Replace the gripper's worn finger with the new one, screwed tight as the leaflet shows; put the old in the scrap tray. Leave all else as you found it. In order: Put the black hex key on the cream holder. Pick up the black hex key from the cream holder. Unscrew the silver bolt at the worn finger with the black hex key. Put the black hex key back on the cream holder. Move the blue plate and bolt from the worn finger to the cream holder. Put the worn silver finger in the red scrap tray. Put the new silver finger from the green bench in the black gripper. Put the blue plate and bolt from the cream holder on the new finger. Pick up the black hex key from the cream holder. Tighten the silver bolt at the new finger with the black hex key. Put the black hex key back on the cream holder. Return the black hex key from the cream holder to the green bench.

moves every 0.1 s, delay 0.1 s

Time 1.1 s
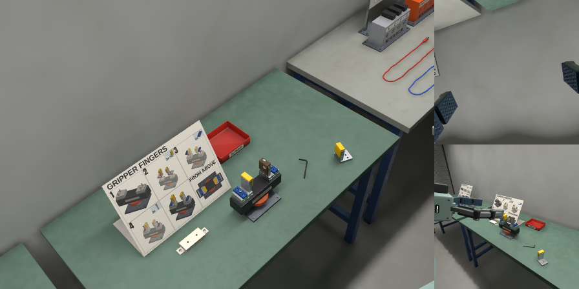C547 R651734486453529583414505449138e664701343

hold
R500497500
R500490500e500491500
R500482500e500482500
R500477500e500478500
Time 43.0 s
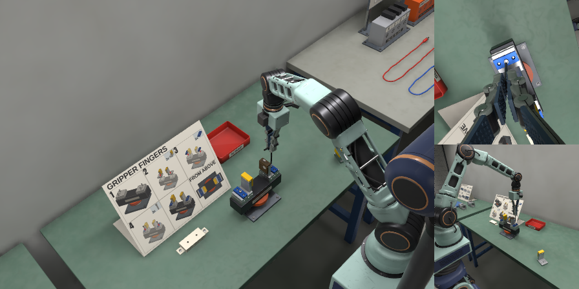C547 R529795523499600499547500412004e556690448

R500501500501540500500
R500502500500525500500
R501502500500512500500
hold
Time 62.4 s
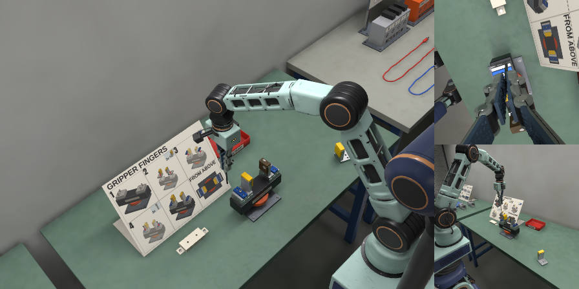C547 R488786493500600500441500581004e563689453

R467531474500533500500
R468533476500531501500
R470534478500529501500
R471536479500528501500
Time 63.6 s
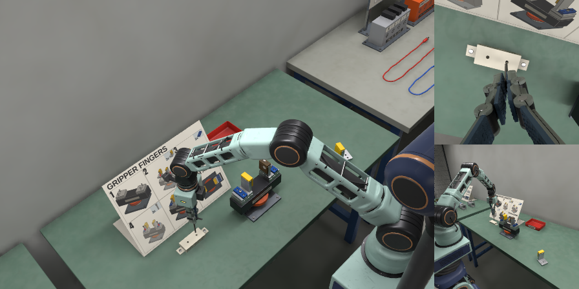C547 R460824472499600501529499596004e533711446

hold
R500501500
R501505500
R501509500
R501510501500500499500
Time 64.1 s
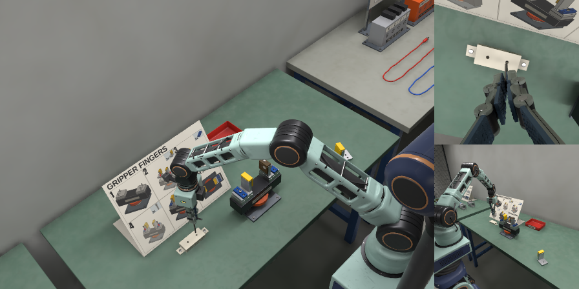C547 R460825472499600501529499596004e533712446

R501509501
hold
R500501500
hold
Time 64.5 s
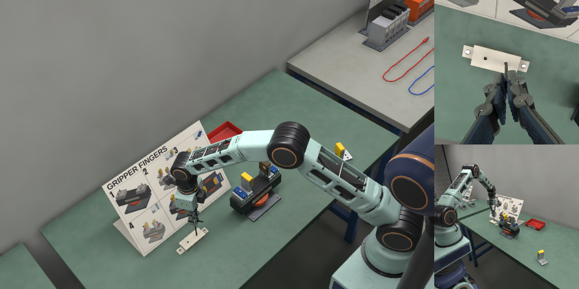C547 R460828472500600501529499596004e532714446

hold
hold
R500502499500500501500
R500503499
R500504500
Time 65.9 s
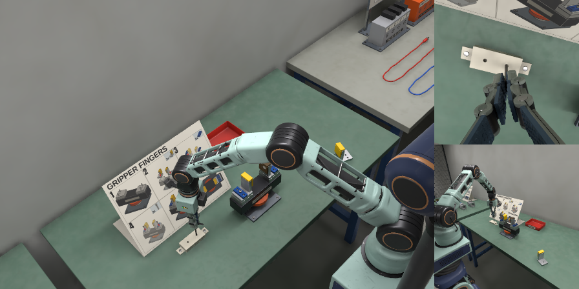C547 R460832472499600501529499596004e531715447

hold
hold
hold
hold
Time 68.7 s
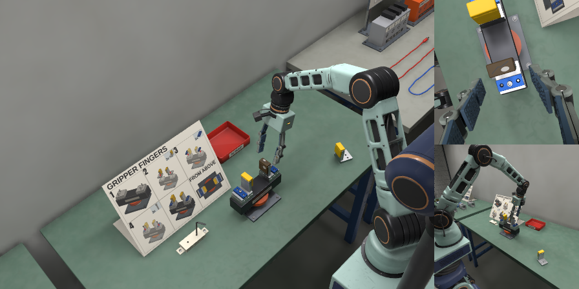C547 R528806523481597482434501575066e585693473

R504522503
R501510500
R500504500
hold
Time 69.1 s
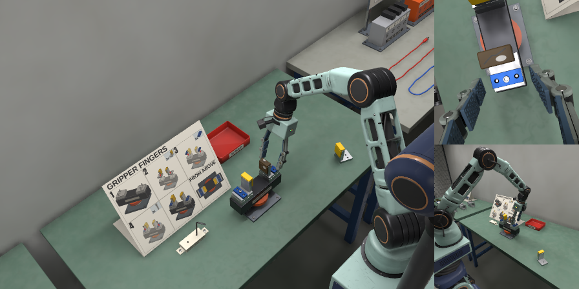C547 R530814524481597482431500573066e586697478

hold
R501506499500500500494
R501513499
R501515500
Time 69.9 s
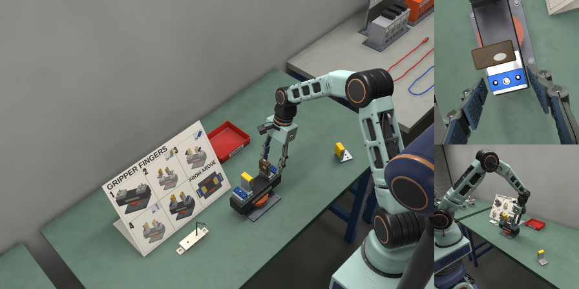C547 R530820524481597482431500573060e585699480

R500500500500500500480
hold
hold
hold
hold
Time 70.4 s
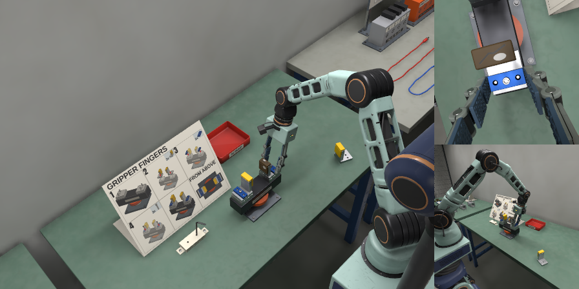C547 R530820524481597482431500573049e585700480

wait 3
R500499500
R500497500
R500495500
R500494500
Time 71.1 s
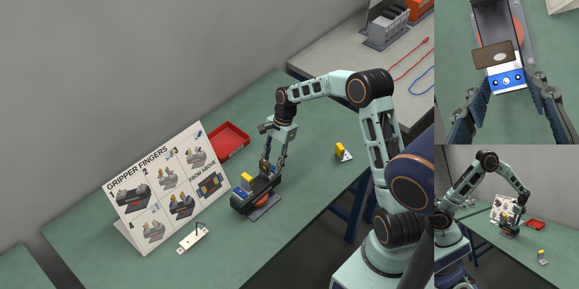C547 R530819524481597482431500573049e585699480

R500496500
hold
hold
R500490500
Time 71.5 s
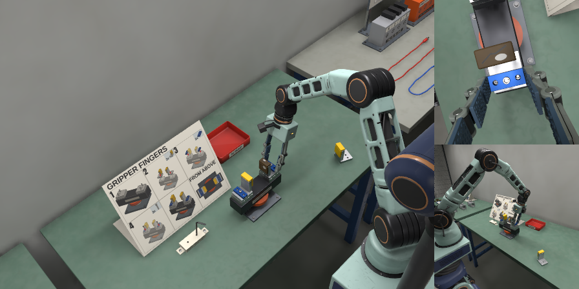C547 R530818524481597482431500573049e586698479

R500479500
R502467502
R503461503
R498458500
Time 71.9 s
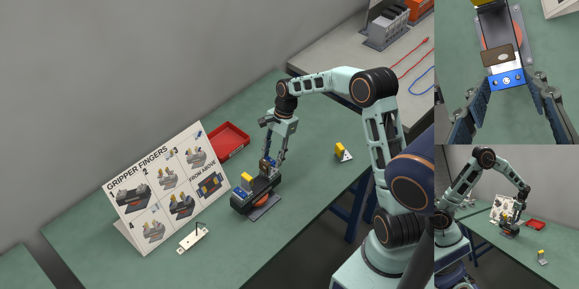C547 R530809524481597483432500573049e587695476

R490459494500502500500
R476472483500503499500
R464486473500503499500
R458497468500504500500
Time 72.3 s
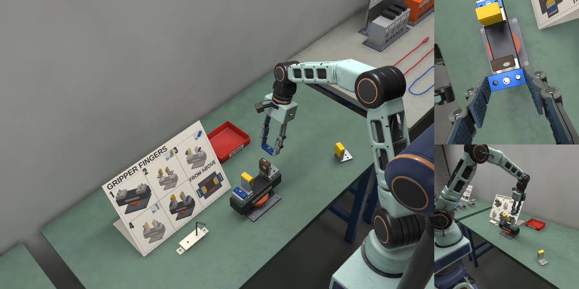C547 R526793521481597483434500575049e587689469

R458500468500504500500
R459502468499504500500
R458504469499504501500
R457507468500504501500
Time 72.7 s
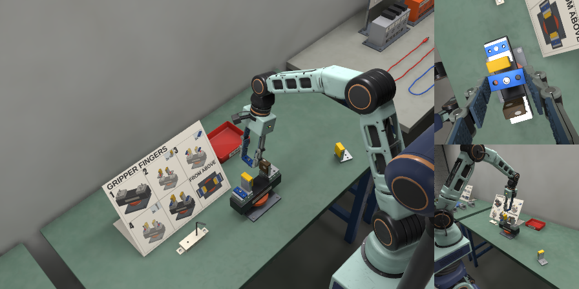C547 R508793507481597484438500578049e579688464

R458509468501504500500
R459512468500504500500
R459514469500504501500
R460517470500504501500
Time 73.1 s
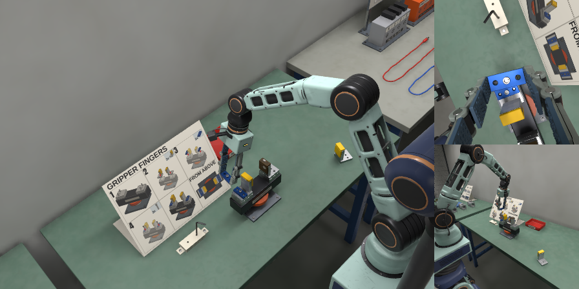C547 R489797493480597485443501582049e570690461

R460519469500504501500
R461520470500504501500
R463522471500504500500
R463524472500504500500
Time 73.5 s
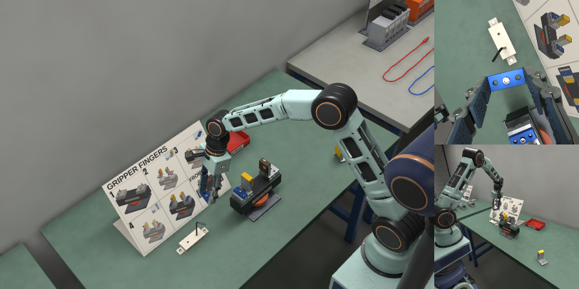C547 R472805480478597486448501585049e558695459

R464528473500504501500
R471535478
R479542483500502501500
R489545492
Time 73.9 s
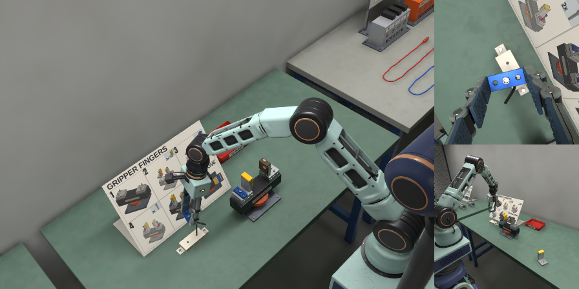C547 R457817468478597487452501588049e544705457

R498544499
R501535501
R501524501
R501511500
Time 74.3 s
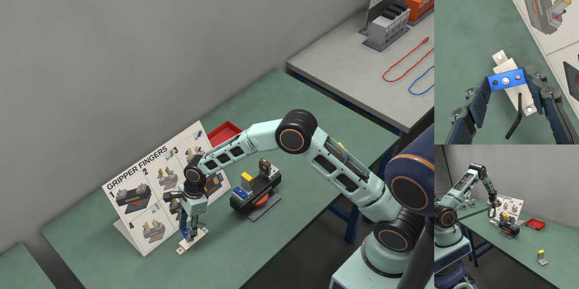C547 R454836466477597487453501588049e537715459

hold
hold
hold
R500504500
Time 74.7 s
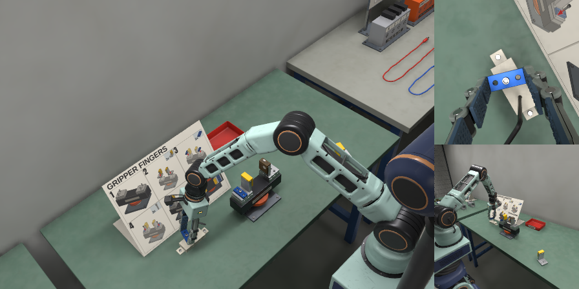C547 R454838466477596487453500588049e537716459

R500508500
R500508500
R500507500
R500508500
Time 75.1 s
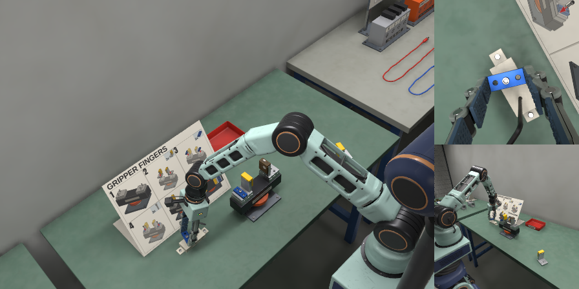C547 R454841466477597487453501588049e536718460

R500511500
R500510501
R500508500501500500514
R500504500501500500512
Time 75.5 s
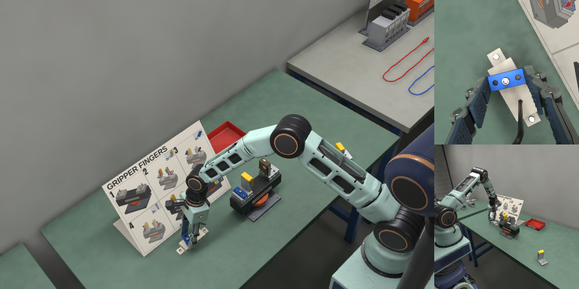C547 R454845466477597487453501588049e535720460

hold
hold
hold
hold
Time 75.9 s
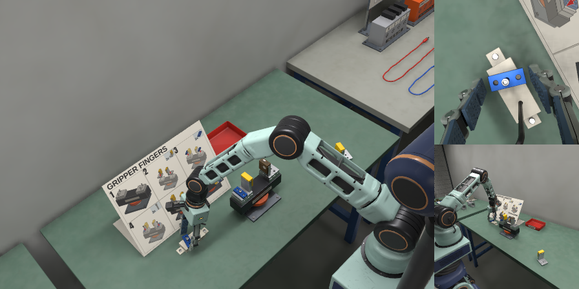C547 R454846466477597488453500588064e534721460

hold
hold
hold
R500489501
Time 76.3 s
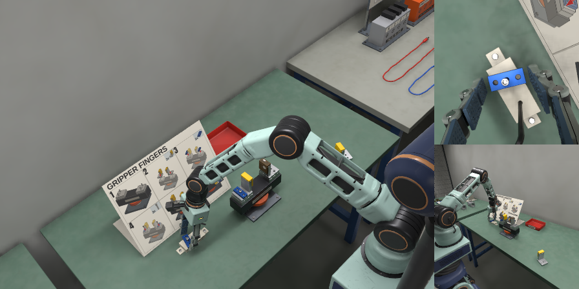C547 R454846466477597488453500588061e534721460

R501476502499502500500
R505463507499508498503
R509457513499515495500
R512456518500523492500
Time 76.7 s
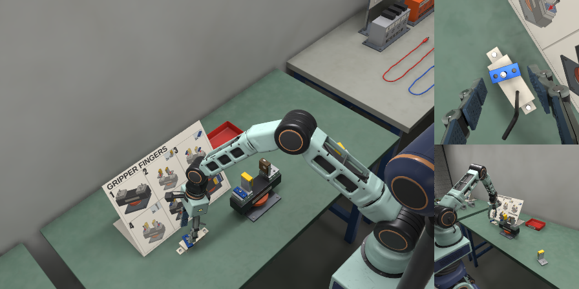C547 R455834469478597489460501592064e537715459

R515456524500528491500
R518459526500532490500
R521461529501536490500
R523465530503539490500
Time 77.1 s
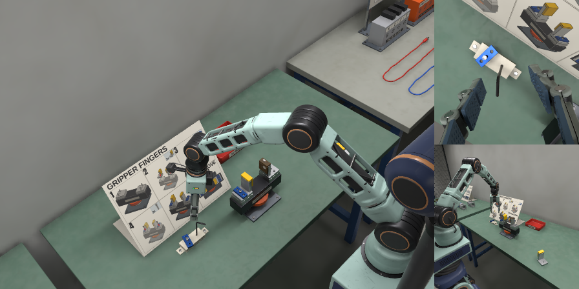C547 R462816479487599497504504600065e541705451

R526468532505542491500
R530473532507546491500
R532478530509547492500
R534485528510547494500
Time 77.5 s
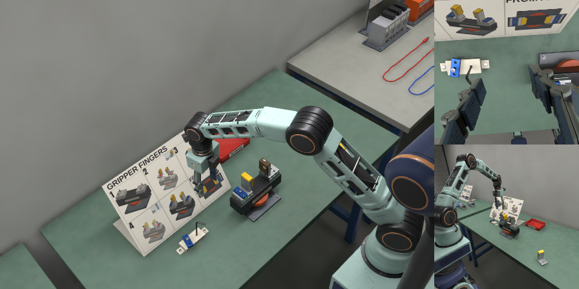C547 R475802493501600508564493576065e543700445

R537490526512548495500e495498482
R540495523514547496500
R540498520517547498500
R542500517518546499500
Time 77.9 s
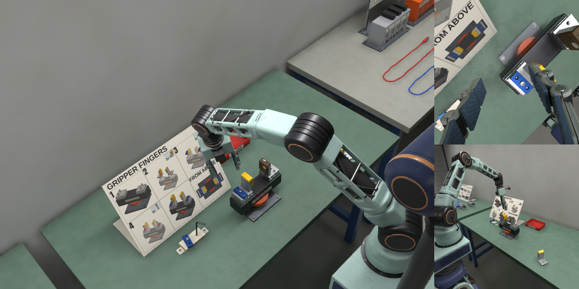C547 R491798503517597519597481513064e541698438

R544501516519545500500
R543503513520542501500
R540503511520538502500
R531503508517529502500
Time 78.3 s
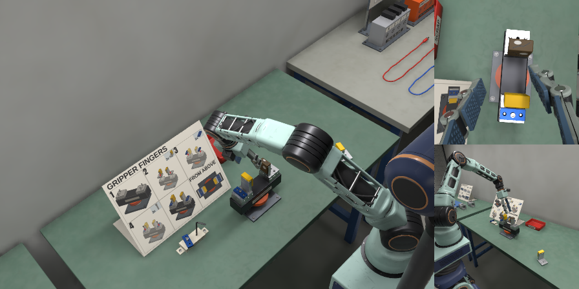C547 R509799510531590530584489447064e539698429

R521503505512519502500
R510502502506509501500
hold
R500500500500500499500
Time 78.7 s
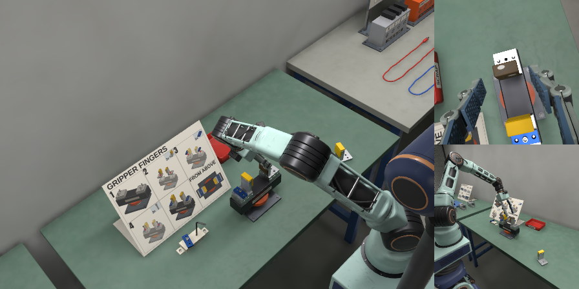C547 R517800512536586535568501427065e537699424

hold
R500502501500500500491
R503509504
R506517506499500500500
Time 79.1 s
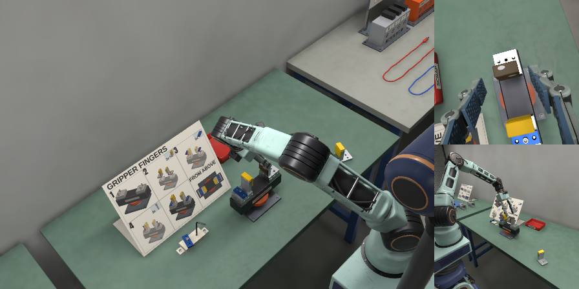C547 R517800512537586535568500427060e537700424

R508522508
R509523509
R508520507
R507515506
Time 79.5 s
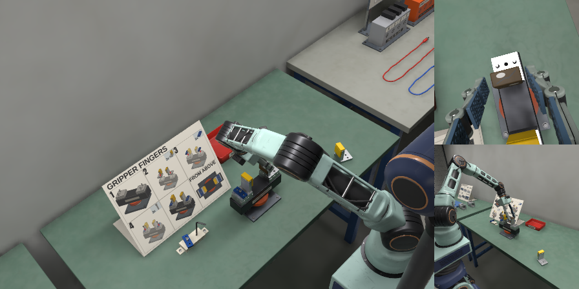C547 R521810516537586534568499427056e534703427

R504508503
hold
R500500500
R500500500500500500474
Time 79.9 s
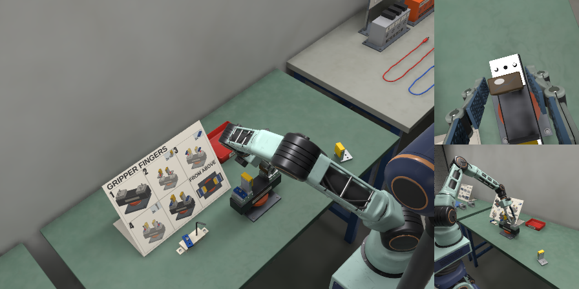C547 R522813517537587534568500427056e533705429

hold
hold
hold
hold
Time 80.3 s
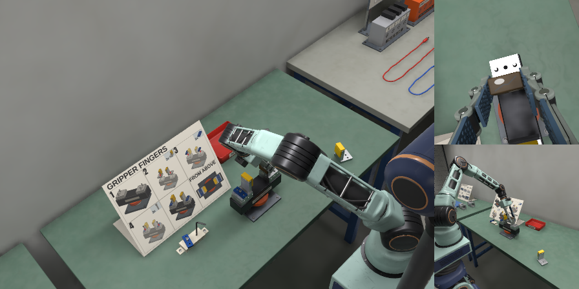C547 R522813517537587534568500427040e533705429

hold
hold
hold
R500492500
R499484501
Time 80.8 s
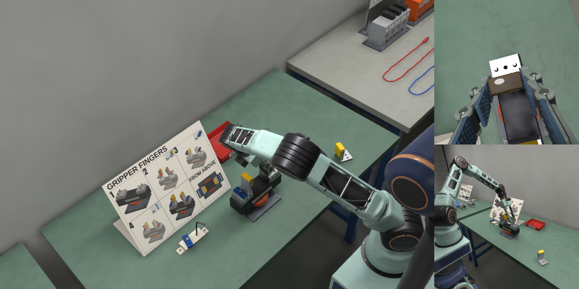C547 R522813517537587534568499427039e533705429

R497479504500498500500
R494479510499494500500
R487486523497485502500
R481494537494476503500
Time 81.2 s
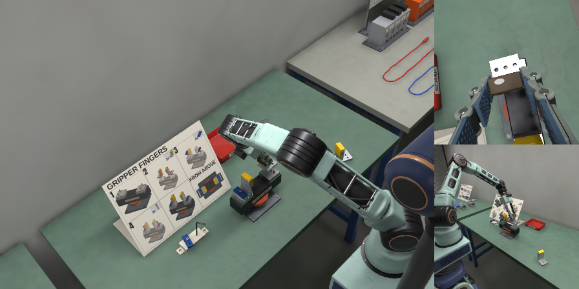C547 R520804520534587535573499432039e536701429

R476501546494471503500
R475505547496470503500
R474509546498469503500
R475512545499469503500
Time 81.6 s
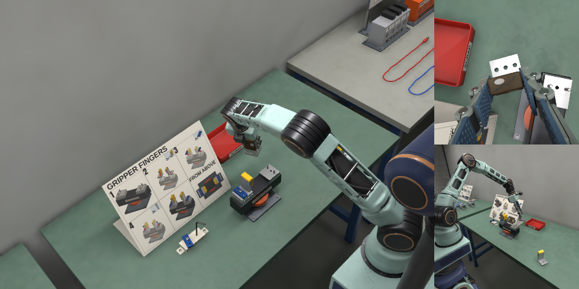C547 R510805539516591539595497468039e540702444

R475515545500470503500
R476518544502471503500
R476521544503471503500
R477523542504472503500
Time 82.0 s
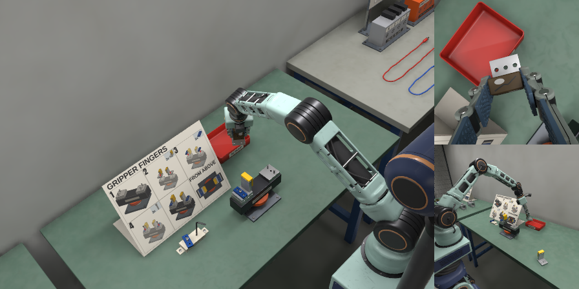C547 R500812559495591541599499512039e545708462

R479524539505474502500
R481524534505477502500
R485519526504482502500
R490514518503488502500
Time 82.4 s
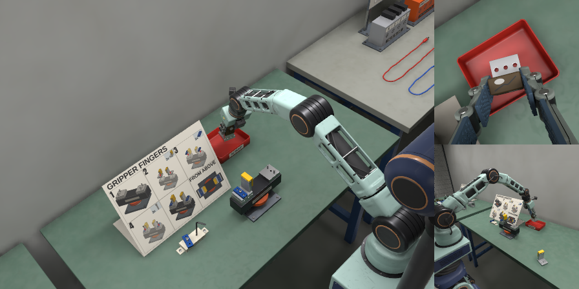C547 R491823575479588542588499547039e550721479

R494506508502494501500
R497502501501498501500
hold
hold
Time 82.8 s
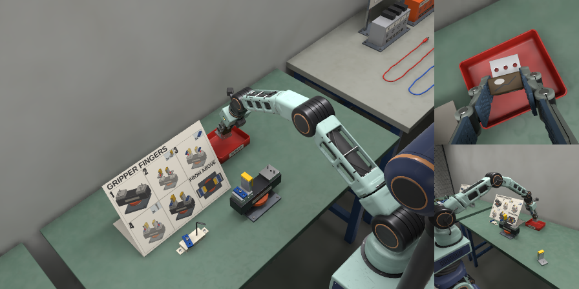C547 R489825578474587542584499554039e553726484

R500507500
R500515500501500500500
R501522499
R501524499
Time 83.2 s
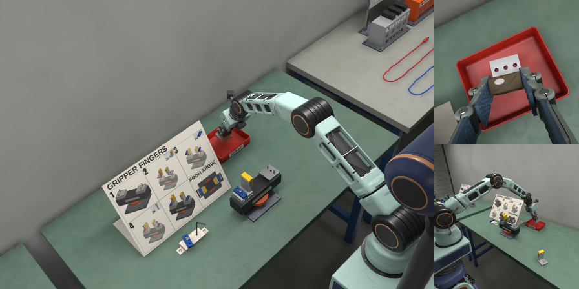C547 R489830578474587543584499554039e552728485

R501520499
R500513500
R500505499501500500500
hold
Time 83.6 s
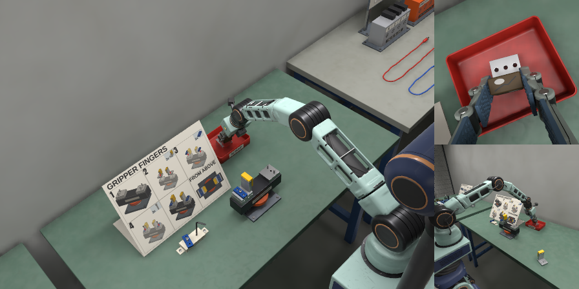C547 R489837578474586543584499554039e551732486

R500499500
hold
R500501500
R500502500
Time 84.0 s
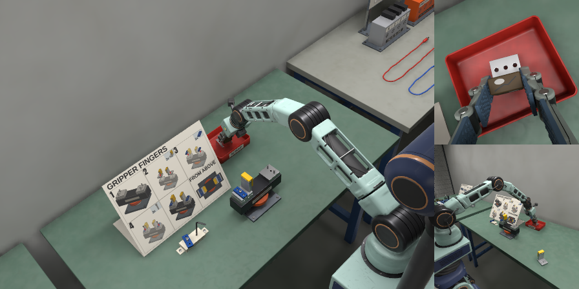C547 R489838578474586543584498554039e551732486

R500503500
R500503500
R500504500
R500504500
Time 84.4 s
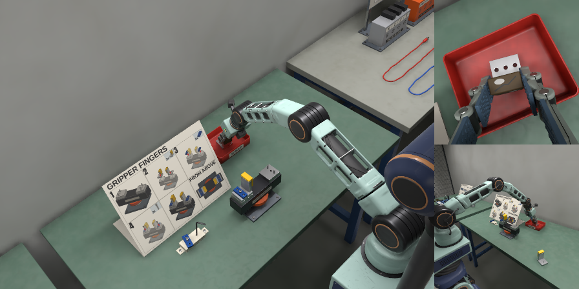C547 R489839578474586543584498554039e551734486

R500504499
R501506499
R500500500
hold
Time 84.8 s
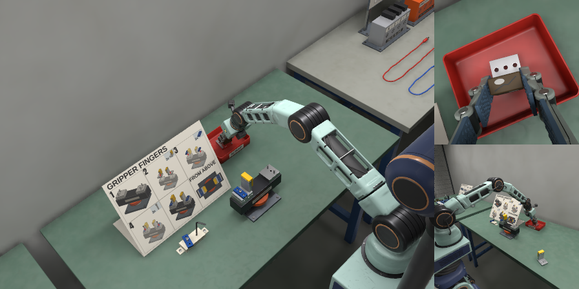C547 R489840578473586544584499554039e550734486

hold
hold
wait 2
R501500499500500500520
hold
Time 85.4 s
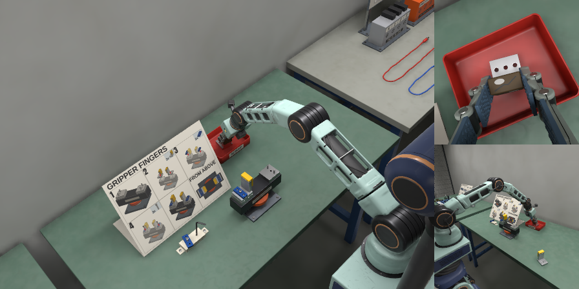C547 R489840578474586544584499554039e551734486

hold
hold
hold
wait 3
R503491495
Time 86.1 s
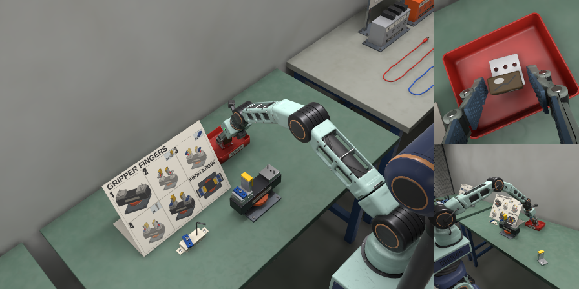C547 R489839578474586544584499554059e551734486

R507480490499501500510
R515472485498504500500
R525472483497508500500
R538482485495516500500
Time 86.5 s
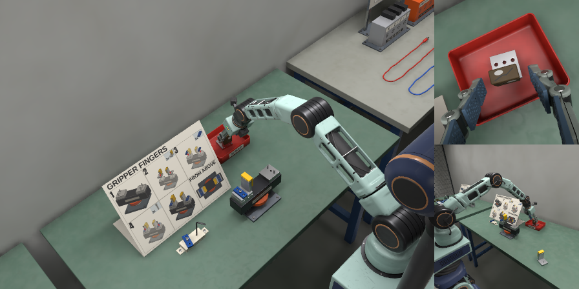C547 R493832574475587543586499552068e552725483

R548494488492524499500
R552500490491527499500
R553500491492528499500
R553500490494528498500
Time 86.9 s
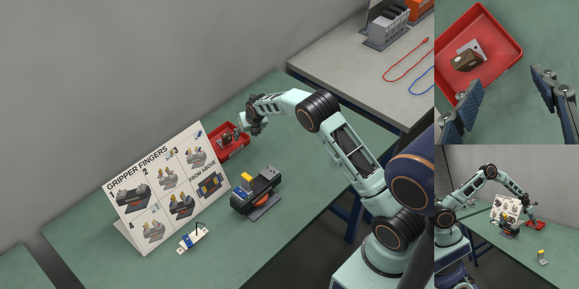C547 R512828568487590541597503523069e554714476

R551500490495528497500
R552500490496528497500
R554499491497529497500
R552499491498528497500
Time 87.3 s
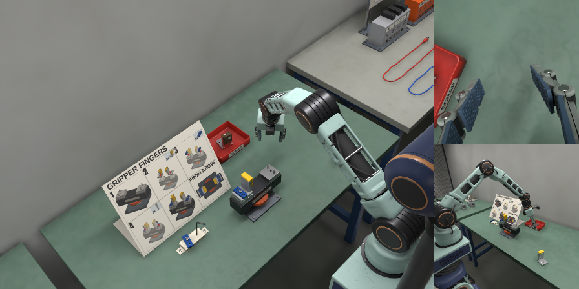C547 R535828564505593535598502481069e552710472

R552500490500528496500
R552500490501528495500
R552499490502528495500
R552499491503528495500
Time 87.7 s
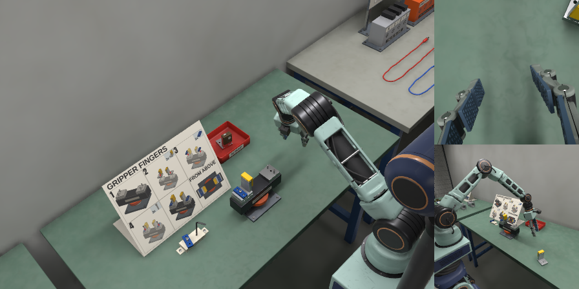C547 R558827560523593529581498442069e549710469

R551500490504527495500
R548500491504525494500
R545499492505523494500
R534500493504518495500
